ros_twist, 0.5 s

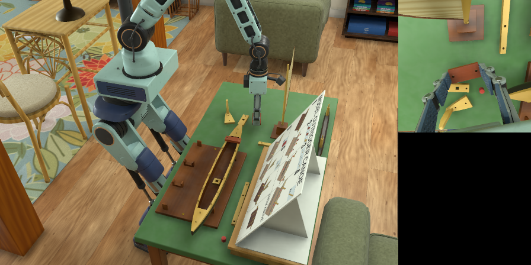R 450 65 62, 0 -1 -100, 22 -98 1, 63. Base. Camera 720 -1133 1001, -30 71 -64, 94 35 -6

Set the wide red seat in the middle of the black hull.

twist: {linear: {x: 0.000, y: -0.203, z: 0.128}, angular: {x: 0.01, y: 0.01, z: 1.08}}
gripper: {position: 0.053}
cmd_vel: {linear: {x: 0.000, y: 0.000}, angular: {z: 0.000}}
